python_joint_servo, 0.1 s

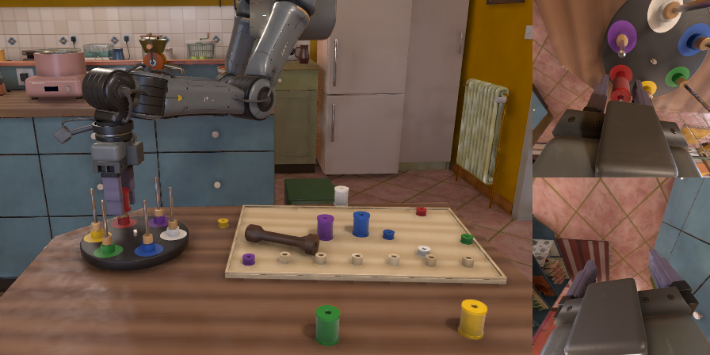R joints 11 0 2 89 0 -100 -2, 497 -261 838, 0 0 -100, 0 -100 0, 94. L joints 28 18 27 71 7 -104 119, 511 562 922, 0 0 -100, 37 93 0, 44. Torso joints 498. Base. Camera 484 1438 1247, -26 -91 -31, -96 28 -1
right.servo_j([0.194, 0.006, 0.032, 1.552, -0.003, -1.746, -0.030])
right.gripper.move(0.094)
left.servo_j([0.488, 0.314, 0.480, 1.246, 0.115, -1.821, 2.080])
left.gripper.move(0.044)
torso.move(0.498)
base.move(0.000, 0.000, 0.000)

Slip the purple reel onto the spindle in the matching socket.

left.servo_j([0.491, 0.317, 0.477, 1.257, 0.117, -1.835, 2.079])
